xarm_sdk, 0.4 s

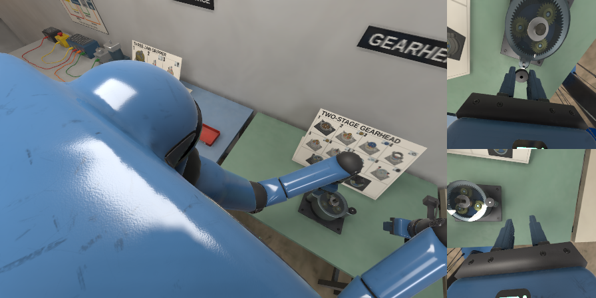R 587 -217 214, 36 0 -93, 53 -83 20, 34. L 550 24 139, 2 -1 -100, -88 -48 -1, 27. Base. Head 52 57. Camera 75 54 852, 34 43 -84, 79 -61 0
right.set_servo_cartesian([587.0, -216.5, 213.5, 167.8, -17.2, 36.2])
right.set_gripper_position(306)
left.set_servo_cartesian([550.3, 23.5, 138.7, -179.3, -0.8, -61.3])
left.set_gripper_position(241)
base.move(0.0, 0.0, 0.0)
head.move(52.1, 56.8)

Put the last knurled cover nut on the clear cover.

right.set_servo_cartesian([586.2, -215.5, 214.4, 167.7, -17.2, 36.3])
left.set_servo_cartesian([552.4, 12.4, 136.5, -180.3, -0.1, -60.4])
left.set_gripper_position(163)
base.move(0.1, -0.1, 0.0)
